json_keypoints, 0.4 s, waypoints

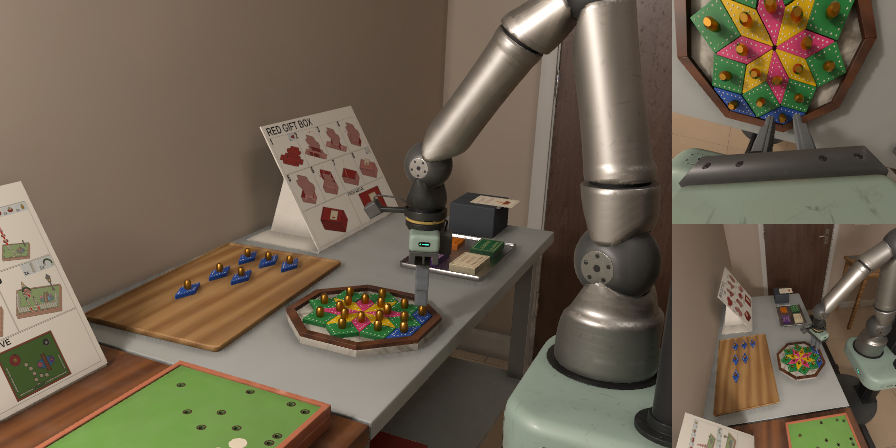R 345 -27 56, 1 0 -100, 38 -93 0, 26. Camera -93 1085 526, 46 -84 -28, -88 -48 1
{"arm": {"points": [344.3, -27.5, 176.1, 336.5, -6.2, 56.1, 353.8, -48.6, 56.2]}}

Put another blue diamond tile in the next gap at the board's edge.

{"arm": {"points": [489.3, -80.6, 185.8, 483.2, -58.1, 65.8, 495.0, -102.4, 65.7]}}
